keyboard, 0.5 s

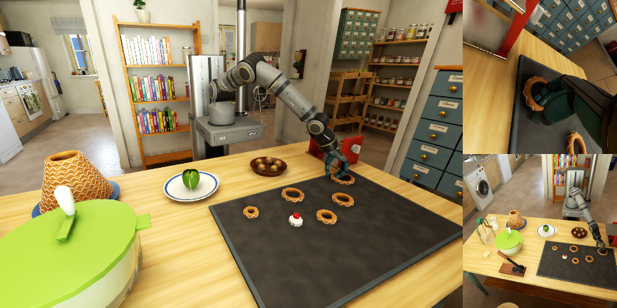R 389 401 693, -10 99 2, 97 10 -20, 21, tips 12 22 105, 18 56 105, 3 56 105. Base. Camera 433, 0 41 91, 100 1 0

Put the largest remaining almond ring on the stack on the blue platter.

> f6 s1 x1 index 0 0 1
